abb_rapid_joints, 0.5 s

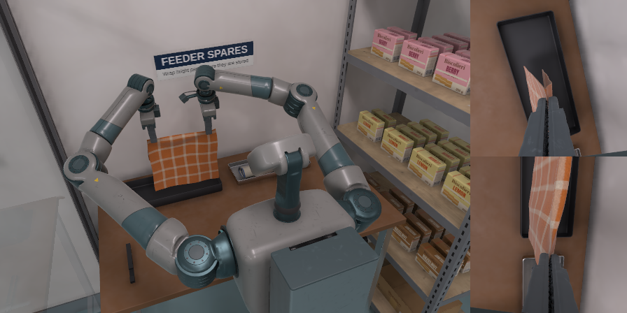R joints 114 7 -86 74 -85 99 -15, 676 29 323, 27 -4 -96, 95 -13 28, 2. L joints 108 37 -78 84 92 -102 -50, 706 246 323, 27 -4 -96, 95 -13 27, 2. Torso joints 655. Base. Camera -508 320 1024, 78 -26 -57, -35 -94 -4
T_ROB_R: MoveAbsJ [114.2,6.9,-85.6,74.3,-84.6,99.4,-14.7], vmax, fine, tool0;
T_ROB_R: g_MoveTo 2.3;
T_ROB_L: MoveAbsJ [108.3,36.8,-77.7,83.6,91.7,-102.1,-50.3], vmax, fine, tool0;
T_ROB_L: g_MoveTo 2.3;
Set_torso [654.9];
Set_base [0.0,0.0,0.0];

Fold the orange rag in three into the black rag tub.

T_ROB_R: MoveAbsJ [114.4,7.3,-85.5,75.0,-84.6,99.4,-14.3], vmax, fine, tool0;
T_ROB_R: g_MoveTo 3.1;
T_ROB_L: MoveAbsJ [108.5,36.9,-77.7,84.1,91.8,-102.3,-49.9], vmax, fine, tool0;
T_ROB_L: g_MoveTo 3.1;
Set_base [29.8,-2.4,5.4];
